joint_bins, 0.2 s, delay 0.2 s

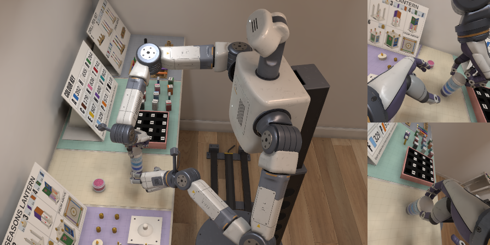R joints 88 15 -113 81 99 -103 -168, 490 -128 937, 0 0 -100, -59 -81 0, 42, tips 16 18 125, 24 74 125, 6 74 125, -10 43 56, -22 42 51. L joints 16 34 -52 120 5 -45 99, 468 -7 937, 15 -78 -60, -98 -19 0, 80, tips 15 0 125, 24 -95 126, 6 -95 125, -10 -40 66, -21 -39 60. Torso joints 777. Base. Camera 574 1041 2192, -17 -71 -69, -98 20 3

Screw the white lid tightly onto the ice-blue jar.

123 131 134 116 144 129 154 71 128 128 128 128 128 128 128 128 128 128 128 128 128 128 128 125 111 125 103 114 141 129 217 128 135 127 128 126 127 128 125 128 128 128 130 128 128 130 128 128 128 128
